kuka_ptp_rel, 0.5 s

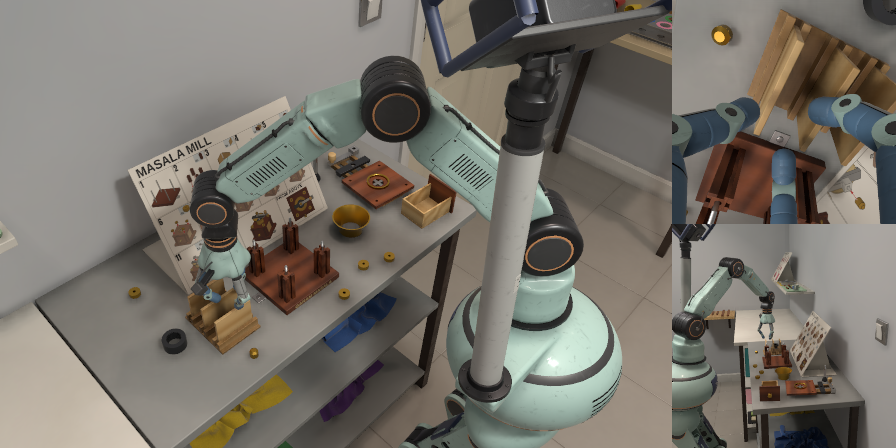R joints -45 38 88 -6 51 54, 387 396 114, 0 -2 -100, 100 -9 0, 38, tips 0 -27 147, 24 13 147, -24 14 147. Torso joints 305. Base. Camera -310 814 1049, 51 -52 -68, -70 -71 2

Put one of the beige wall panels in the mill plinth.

PTP_REL {A1 -0.79, A2 0.04, A3 0.57, A4 -0.38, A5 -1.18, A6 -3.10}
